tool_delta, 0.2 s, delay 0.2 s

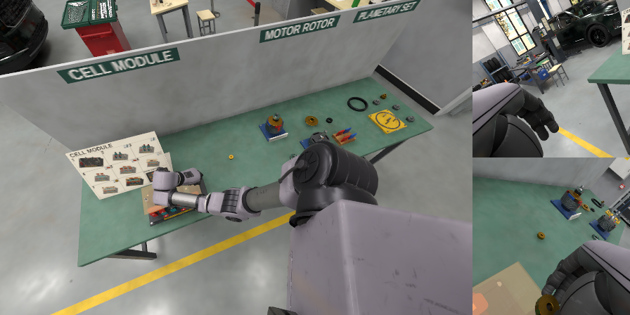R -217 834 363, -1 100 0, 76 1 65, 21, tips 15 28 124, 22 64 125, 5 65 125, -12 43 55, -28 40 51. L -121 730 -325, -27 94 19, 95 29 -9, 42, tips 15 -18 124, 23 -75 125, 5 -75 125, -13 -76 122, -34 -76 109. Base. Camera 1787, 0 86 52, 100 0 0

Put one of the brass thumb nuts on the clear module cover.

R498501501500499512502t500499499i500501500m500501500r500500500l500500500 L500501500500500500501t500500500i500500500m500501500r500500500l500500500 B500500500
